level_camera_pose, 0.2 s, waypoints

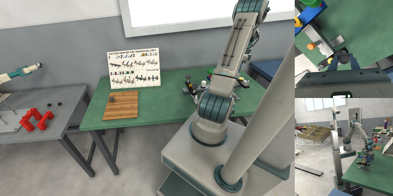R 571 499 850, 1 100 0, 41 0 91, 34. Base. Camera 1451, -6 63 77, 100 9 0
R643625462501600500541500591034 B500500500

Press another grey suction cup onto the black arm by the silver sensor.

R643627462500600500540500592000
